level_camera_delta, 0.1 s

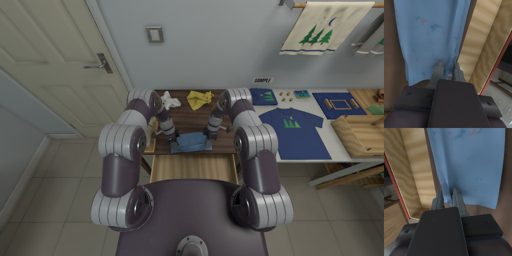R 93 826 411, -18 92 -36, -8 35 93, 24. L -93 826 397, 24 92 -31, 8 -34 -94, 24. Base. Head 0 57. Camera 1631, 0 84 54, 100 0 0

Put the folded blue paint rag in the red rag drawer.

R501498495500500500508 L501499496500500500508 B500500500
